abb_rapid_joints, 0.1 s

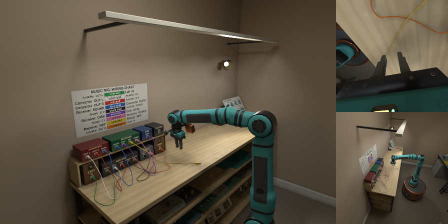R joints 3 -1 101 -8 82 107, 632 -62 142, -5 -13 -99, 95 -32 0, 31. Camera -100 1122 733, 55 -80 -24, -82 -57 -1
MoveAbsJ [3.1,-1.3,101.2,-8.0,82.3,107.0], vmax, fine, tool0;
g_MoveTo 30.9;

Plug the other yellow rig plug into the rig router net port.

MoveAbsJ [8.2,-3.5,108.3,-11.0,83.8,128.3], vmax, fine, tool0;
